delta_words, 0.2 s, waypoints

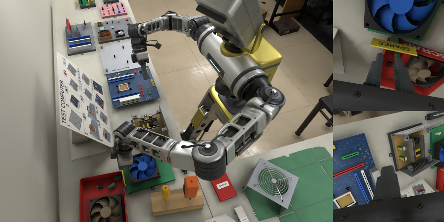R -104 826 828, 15 87 -48, 25 -50 -83, 0. L -179 880 413, -21 98 -5, 28 1 -96, 20. Base. Camera 996, 0 80 60, 100 1 0

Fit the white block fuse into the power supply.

R right 0 L right 51 down 2 away 27 tipaway 1 tipright 5
